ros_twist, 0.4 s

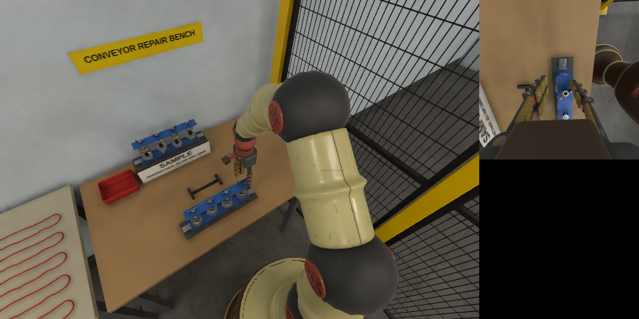R 544 -11 151, -1 1 -100, -96 -27 1, 51. Base. Camera 51 165 938, 59 -19 -79, -30 -95 0

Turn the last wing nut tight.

twist: {linear: {x: 0.014, y: 0.099, z: 0.003}, angular: {x: -0.01, y: 0.00, z: 0.00}}
gripper: {position: 0.051}
cmd_vel: {linear: {x: 0.000, y: 0.000}, angular: {z: -0.002}}
